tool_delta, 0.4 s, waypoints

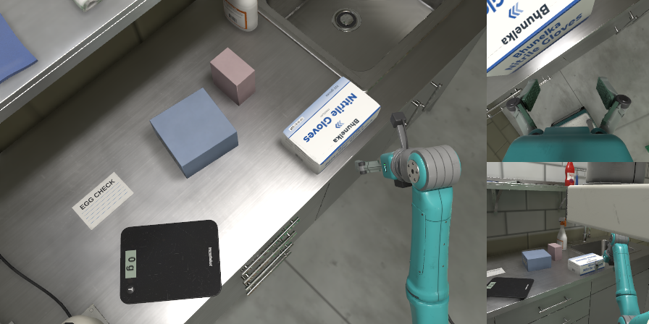R 271 1028 411, -17 89 42, 97 7 24, 96. Camera 1985, -4 93 37, 100 4 0

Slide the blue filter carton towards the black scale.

R562407469502512499485
